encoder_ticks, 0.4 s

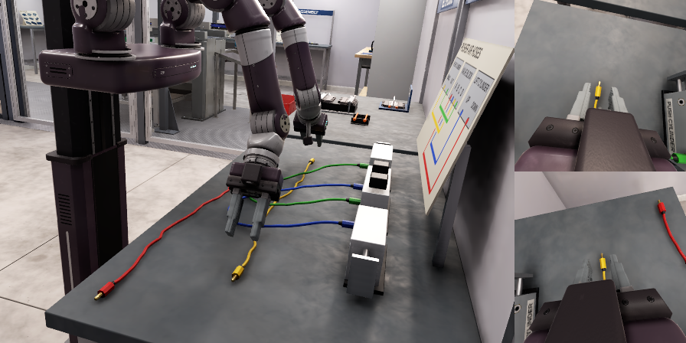R joints 5 56 36 71 101 -44 -23, 462 -376 84, 2 -69 -72, -100 -1 -1, 36. L joints -6 53 43 65 113 -47 -27, 466 300 84, 2 68 -73, 100 -4 -1, 36. Torso joints 878. Base. Camera 674 -1047 449, -26 91 -34, 95 30 6
2104,2688,2463,2856,3195,1545,1790,36,1983,2654,2540,2783,3329,1510,1746,36,878,0,0,2048

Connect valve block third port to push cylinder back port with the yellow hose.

2108,2728,2453,2826,3198,1544,1787,36,1988,2692,2533,2756,3321,1513,1749,36,878,0,0,2048
